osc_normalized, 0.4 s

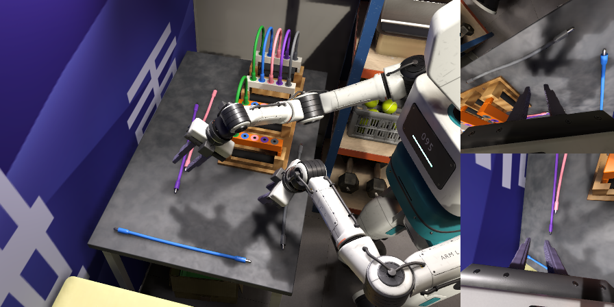R 715 -216 159, 56 -19 -81, -74 33 -59, 36. L 484 -113 89, 26 -41 -87, 69 71 -13, 36. Base. Camera 713 561 1120, -11 -63 -77, -98 17 0

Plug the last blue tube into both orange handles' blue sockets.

[0.005, 0.007, 0.002, 0.000, 0.000, 0.000, 0.43, 0.003, 0.001, 0.002, 0.000, 0.000, 0.000, 0.43, 0.576, 0.029, 0.158]
